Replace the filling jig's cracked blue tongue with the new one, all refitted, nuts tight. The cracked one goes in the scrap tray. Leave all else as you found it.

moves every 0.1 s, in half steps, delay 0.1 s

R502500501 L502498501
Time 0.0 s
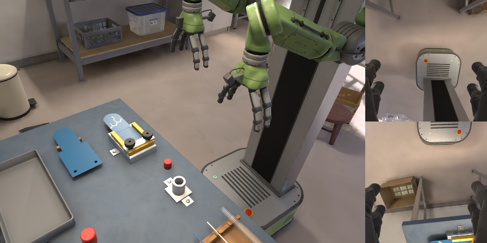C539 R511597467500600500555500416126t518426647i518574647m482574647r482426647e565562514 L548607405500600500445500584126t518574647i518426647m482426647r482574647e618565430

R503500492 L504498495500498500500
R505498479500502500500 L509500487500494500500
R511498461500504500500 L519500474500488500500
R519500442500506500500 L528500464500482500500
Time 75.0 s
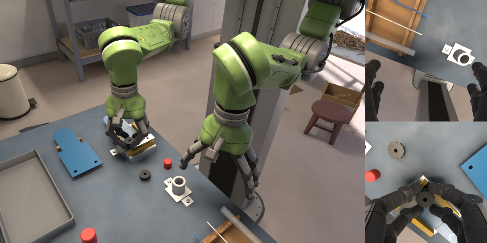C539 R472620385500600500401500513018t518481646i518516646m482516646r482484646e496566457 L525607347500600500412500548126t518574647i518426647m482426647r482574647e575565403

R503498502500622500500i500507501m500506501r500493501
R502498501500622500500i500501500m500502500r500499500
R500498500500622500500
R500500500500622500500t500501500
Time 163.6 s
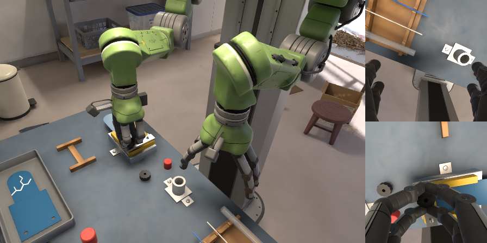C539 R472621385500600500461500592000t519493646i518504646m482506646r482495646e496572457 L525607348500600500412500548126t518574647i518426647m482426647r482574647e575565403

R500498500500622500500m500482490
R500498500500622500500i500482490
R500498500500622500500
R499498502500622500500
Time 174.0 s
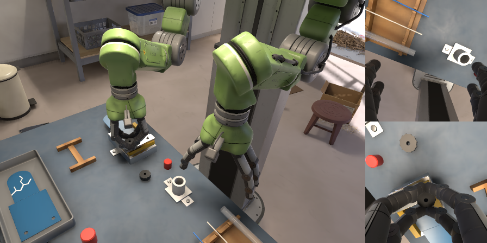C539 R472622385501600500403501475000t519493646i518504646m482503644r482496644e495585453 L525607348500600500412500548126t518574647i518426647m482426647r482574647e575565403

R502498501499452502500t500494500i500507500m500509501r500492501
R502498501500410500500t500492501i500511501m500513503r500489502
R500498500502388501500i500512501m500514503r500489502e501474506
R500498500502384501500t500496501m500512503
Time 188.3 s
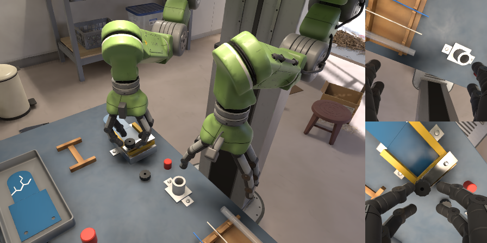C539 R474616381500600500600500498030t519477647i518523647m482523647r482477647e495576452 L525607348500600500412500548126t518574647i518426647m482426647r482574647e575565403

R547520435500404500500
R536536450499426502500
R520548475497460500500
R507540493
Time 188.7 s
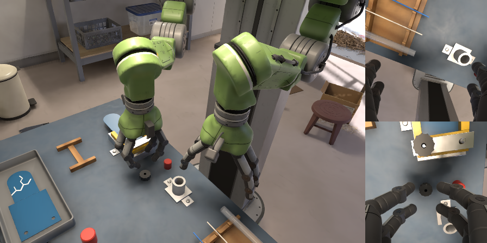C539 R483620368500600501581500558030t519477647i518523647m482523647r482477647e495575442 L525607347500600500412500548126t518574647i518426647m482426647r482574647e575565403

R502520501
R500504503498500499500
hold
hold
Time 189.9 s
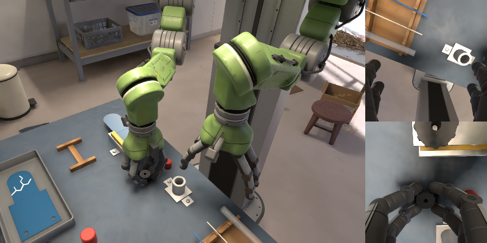C539 R484633367500600500578500563008t519489647i518512647m482514647r482486647e495580443 L525607347500600500412500548126t518574647i518426647m482426647r482574647e575565403

Rt500506500i500493500m500495500r500506500
Rm500494500r500501500
R502492501t500503498i500494497m500495498r500505498
R502484501t500506496i500490494m500491495r500510495
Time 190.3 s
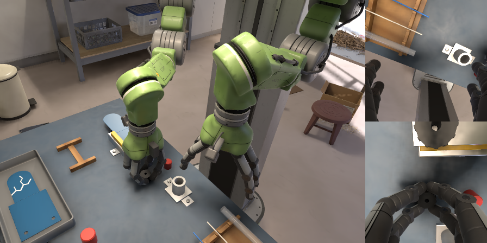C539 R483633367500600500578500563000t519494648i518508648m482509648r482490648e495580443 L525607347500600500412500548126t518574647i518426647m482426647r482574647e575565403

R500460503i500490494m500492495
R499436504500496500500t499508497i500489495m500492497r500510496
R499422509500480500500m500492497
R500426517500458500500t499508496i500487494m500491496r500510495
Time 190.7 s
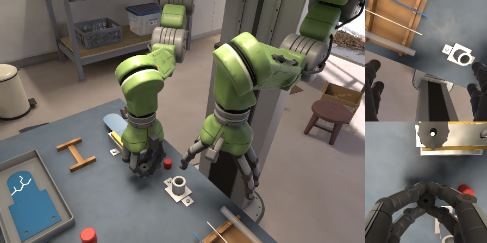C539 R483625367500600500577500564000t519495646i518506647m482506645r482493646e495577442 L525607347500600500412500548126t518574647i518426647m482426647r482574647e575565403

R501452530502426501500t499509496i500486494m500489495r500511495
R501482540502398501500i500485493r500512495
R499498546502386501500
R497500545500382500500
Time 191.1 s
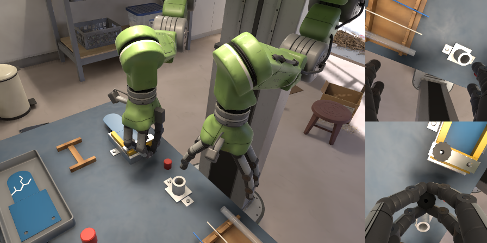C539 R483615374500600500527500596000t519495647i518506647m482506645r482494646e496570449 L525607347500600500412500548126t518574647i518426647m482426647r482574647e575565403

R499500546500382500500e506490543
R500500544500382500500e507500542
R500500544500382500500e506506539
R500500544502384501500e508504537
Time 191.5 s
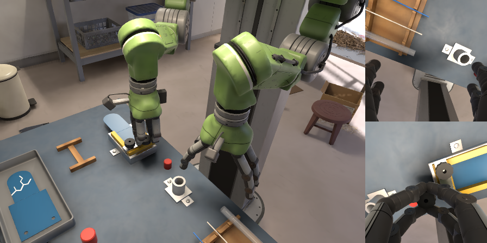C539 R483615382500600499454501589000t519495647i518506647m482506645r482494646e497569456 L525607348500600500412500548126t518574647i518426647m482426647r482574647e575565403

R499500546502384501500e508504537
R498502543500388500500e508500537
R498514533500412500500
R499524522500444500500
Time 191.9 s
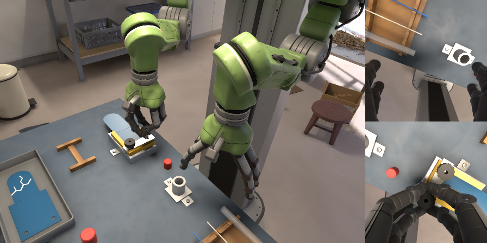C539 R483615391500600499403500526000t519495647i518506647m482506645r482494646e499570465 L525607348500600500412500548126t518574647i518426647m482426647r482574647e575565403

R500522510502474501500
R500508503t500508496i500487494m500491496r500510495
Rt500507497i500489495m500493497r500508496
R502498501500500500500
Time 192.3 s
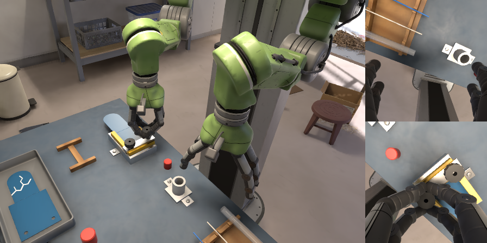C539 R482619394500600500400500500000t519495647i518506647m482506645r482494646e499570468 L525607348500600500412500548126t518574647i518426647m482426647r482574647e575565403

hold
R502500501r500508497
R500502500
R501504498
R502506501
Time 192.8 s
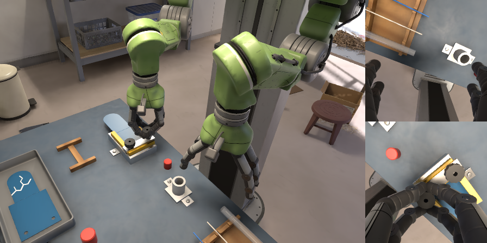C539 R483619394500600500400500500000t519495647i518507647m482507646r482494646e499570468 L525607348500600500412500548126t518574647i518426647m482426647r482574647e575565403

R502506501
R502506501
R502506501
R500506503
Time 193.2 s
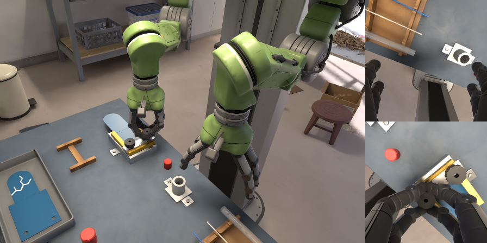C539 R483620393500600500400500500000t519495647i518507647m482507646r482494646e499571468 L525607348500600500412500548126t518574647i518426647m482426647r482574647e575565403

Rm500492497r500509496
R500500500500508500500r500508496
R500500500500548500500
R500500500500592500500
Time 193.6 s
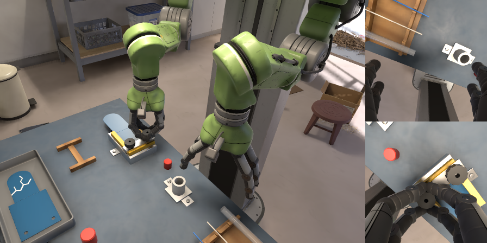C539 R483621394500600500400500502000t519495647i518506647m482507646r482494646e499571468 L525607348500600500412500548126t518574647i518426647m482426647r482574647e575565403

R500500500500614500500
R500500500500618500500i500488495m500491496r500509496
R500500500500618500500t499509496i500486494m500489495r500510495
R500500500500618500500t499510495i500485493m500488494r500512494
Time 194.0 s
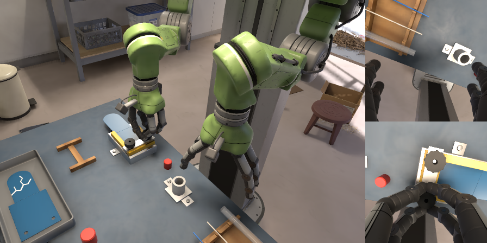C539 R483621394500600500428500569000t519495647i518506647m482507646r482494646e499575467 L525607348500600500412500548126t518574647i518426647m482426647r482574647e575565403

R502500501500620500500
R502500501500620500500
R502500501500620500500
R502500501500618500500e499512494
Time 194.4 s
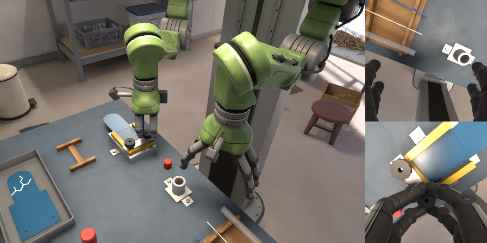C539 R483621394500600500506500600000t519495647i518506647m482507646r482495646e499580466 L525607348500600500412500548126t518574647i518426647m482426647r482574647e575565403

R502500501500618500500e500502497
R502500501500618500500e500498500
R500500500498620499500
R500500500498620499500e500504500
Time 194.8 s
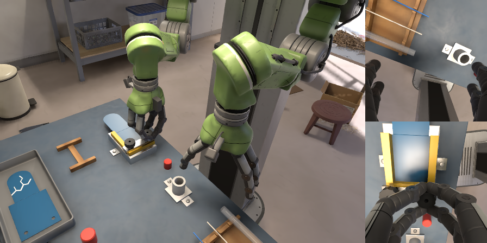C539 R483621394500600500579500561000t519495647i518506647m482507646r482495646e499581466 L525607348500600500412500548126t518574647i518426647m482426647r482574647e575565403

R502500501501620498500e500498500
R502500501501618498500e500498500
R500500500500618500500e500500500
R500500500500618500500e500502500
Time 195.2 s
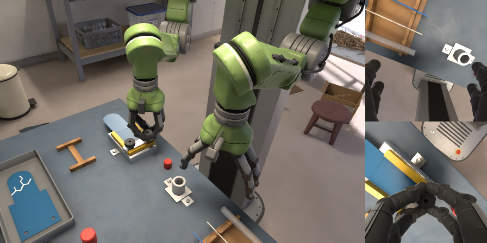C539 R483622394500600500598500478000t519495647i518506647m482506646r482495646e499582465 L525607348500600500412500548126t518574647i518426647m482426647r482574647e575565403

R502500501500620500500e500502500
R500500500500620500500e502502501
R500500500500618500500e500502503
R500500500500618500500e500502503
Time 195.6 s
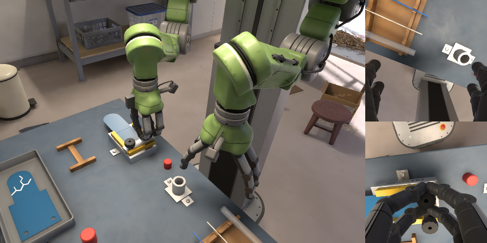C539 R483622394500600500547500412000t519495647i518506647m482506646r482495646e499582465 L525607348500600500412500548126t518574647i518426647m482426647r482574647e575565403

R500500500500620500500e502502501
R500500500500620500500e500502503
R500500500499620502500
R500500500499618502500
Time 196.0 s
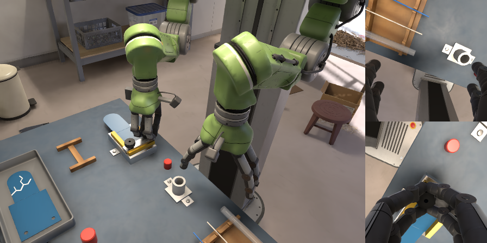C539 R483622394500600500453500412000t519495647i518506647m482506646r482495646e499583465 L525607348500600500412500548126t518574647i518426647m482426647r482574647e575565403

R500500500500618500500
R500500500500612500500
R500500500500572500500
hold
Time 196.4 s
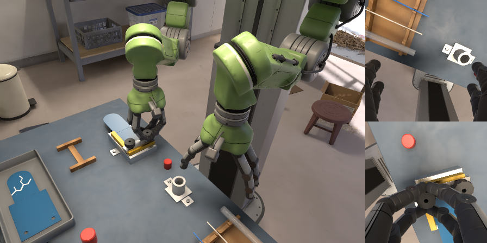C539 R483622394500600500406500466000t519495647i518506647m482506646r482495646e498586464 L525607348500600500412500548126t518574647i518426647m482426647r482574647e575565403

R500500500500504500500
hold
Rm500489495r500511495
R500500500500498500500t500505497i500491495m500493497r500506497
R500500500500490500500t500496499i500501498m500502499r500497499
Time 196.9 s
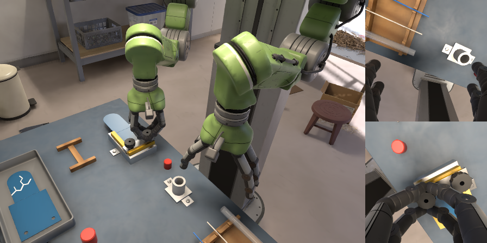C539 R483622394500600500403500478000t519495647i518506647m482506646r482495646e498587464 L525607348500600500412500548126t518574647i518426647m482426647r482574647e575565403

R500500500500448500500t500490500i500509500m500508501r500491501
R502500501500404500500m500510501r500490501
R502500501500382500500i500508501m500509502r500491501
R500500503500380500500r500496500
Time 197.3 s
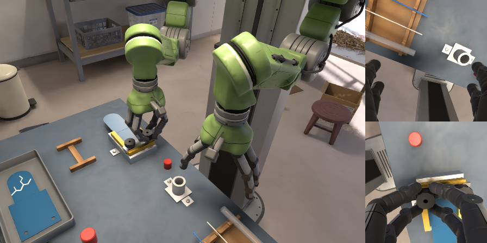C539 R483622394500600500423500436012t519486646i518513646m482514646r482486646e498585464 L525607347500600500412500548126t518574647i518426647m482426647r482574647e575565403

R500498503500378500500i500501500m500501500r500499500
R502498501500378500500m500499500r500501500
R502498501500378500500
R500500503500378500500
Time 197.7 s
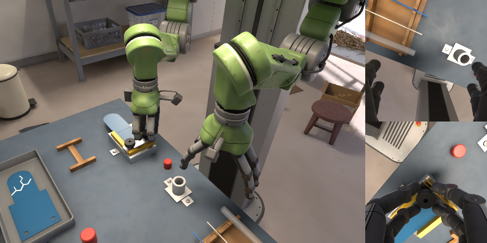C539 R483622394500600500501500400015t519485647i518516647m482516647r482484646e499581465 L525607348500600500412500548126t518574647i518426647m482426647r482574647e575565403

R499500502500378500500
R500498500500378500500
R502498501500380500500
R502498501500378500500
